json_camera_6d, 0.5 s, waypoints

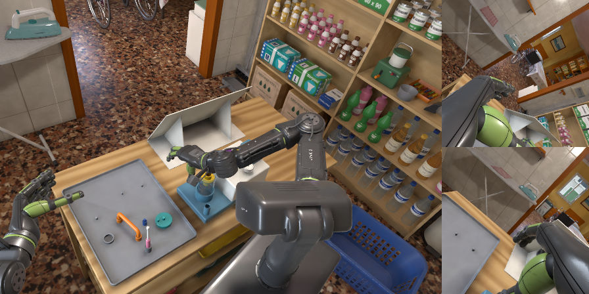R -139 74 1118, -38 49 79, -64 -75 15, 84, tips 15 -3 124, 24 96 125, 6 96 126, -10 40 66, -21 39 60. L -352 84 730, 59 -51 62, 81 32 -50, 96, tips 15 12 123, 21 -106 124, 4 -106 125, -13 -107 122, -28 -104 102. Base. Camera 1060, 15 -69 -71
{"right": {"position": [-0.139, 0.074, 1.118], "rotation": [-0.666, 0.446, -0.598, -0.641, -0.752, 0.153], "gripper": 0.084, "thumb": [0.015, -0.003, 0.124], "index": [0.024, 0.096, 0.125], "middle": [0.006, 0.096, 0.126], "ring": [-0.010, 0.040, 0.066], "little": [-0.021, 0.039, 0.060]}, "left": {"position": [-0.352, 0.084, 0.730], "rotation": [-0.052, -0.797, -0.602, 0.806, 0.323, -0.497], "gripper": 0.096, "thumb": [0.015, 0.012, 0.123], "index": [0.021, -0.106, 0.124], "middle": [0.004, -0.106, 0.125], "ring": [-0.013, -0.107, 0.122], "little": [-0.028, -0.104, 0.102]}, "base": [0.000, 0.000, 0.000]}

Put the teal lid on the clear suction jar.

{"right": {"position": [-0.186, 0.207, 1.112], "rotation": [-0.671, 0.446, -0.593, -0.715, -0.602, 0.357], "gripper": 0.084, "thumb": [0.015, -0.003, 0.124], "index": [0.024, 0.097, 0.126], "middle": [0.006, 0.096, 0.126], "ring": [-0.010, 0.040, 0.066], "little": [-0.021, 0.039, 0.060]}, "left": {"position": [-0.352, 0.085, 0.729], "rotation": [-0.051, -0.796, -0.603, 0.805, 0.324, -0.496], "gripper": 0.096, "thumb": [0.015, 0.012, 0.123], "index": [0.021, -0.106, 0.124], "middle": [0.004, -0.106, 0.125], "ring": [-0.013, -0.107, 0.122], "little": [-0.028, -0.104, 0.102]}, "base": [0.000, 0.000, 0.000]}
